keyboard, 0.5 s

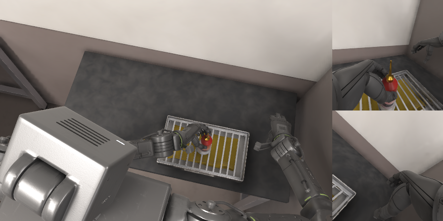R 382 1078 371, 4 99 17, 22 -17 96, 66, tips 13 0 104, 18 79 105, 3 79 105, -11 79 103, -23 79 90. L 153 1077 331, 67 71 -21, -30 0 -95, 33, tips 12 -15 104, 17 -61 105, 3 -61 105, -11 -56 102, -23 -56 92. Base. Camera 1199, 1 92 38, 100 -1 0

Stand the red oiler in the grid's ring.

L> d1 f7 w1 j3 x14
